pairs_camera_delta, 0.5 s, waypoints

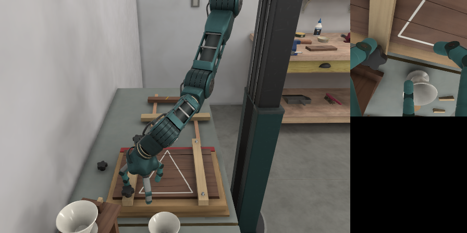R -96 227 845, 1 83 55, 97 13 -21, 93, tips 0 -62 152, 44 26 152, -44 26 152. Base. Camera 739, -1 -86 -52

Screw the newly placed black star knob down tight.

position x=+2 y=+10 z=-6 rotation rx=+0.4 ry=-0.3 rz=-0.2 grip=-13 thumb thumb_x=+0 thumb_y=+19 thumb_z=-1 index index_x=+4 index_y=+2 index_z=+0 middle middle_x=-4 middle_y=+2 middle_z=+0 | base forward=+0 left=+0 turn_left=+0.0
